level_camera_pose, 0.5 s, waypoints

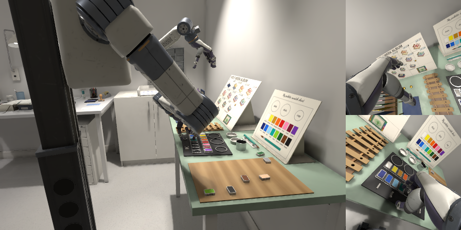R 60 365 881, 2 100 0, 100 -2 1, 25, tips 15 19 124, 16 75 126, 6 44 74, -10 40 66, -21 40 59. L 168 50 1106, 0 100 0, -94 0 -34, 96, tips 15 12 123, 21 -106 124, 4 -106 125, -13 -107 122, -28 -104 102. Base. Camera 398, -1 28 96, 100 3 0
R515591470502600500600498501025t500500500i500500500m500500500r500500500l500500500 L542512526500600500406500466096t500500500i500500500m500500500r500500500l500500500 B500500500

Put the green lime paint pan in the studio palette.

R517586455500600500600500502026i500500499r500500499l500499501 L542513527500600500406500466096
